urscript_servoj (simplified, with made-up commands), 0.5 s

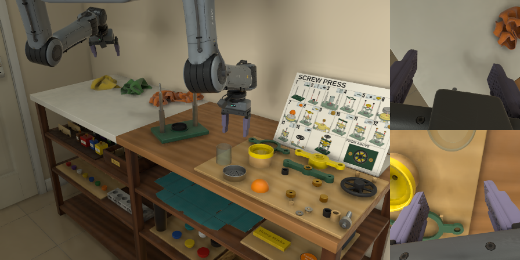R joints -15 5 15 94 -43 -78 44, 315 -321 110, 0 0 -100, 26 96 0, 72. L joints 12 9 -2 94 3 -73 18, 608 324 320, 54 16 -83, 31 -95 2, 94. Torso joints 781. Base. Camera -896 -480 648, 89 23 -40, 24 -97 -2
right: servoj([-0.2563, 0.0837, 0.2636, 1.6395, -0.7444, -1.3585, 0.7623])
right: rq_move(59)
left: servoj([0.2084, 0.1657, -0.0397, 1.6456, 0.0561, -1.2811, 0.3219])
left: rq_move(0)
set_torso([0.781])
set_base([0.000, 0.000, 0.0000])

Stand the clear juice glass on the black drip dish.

right: servoj([-0.3736, -0.0395, 0.3248, 1.8389, -0.6867, -1.4423, 0.8841])
set_base([0.000, 0.000, -0.0001])
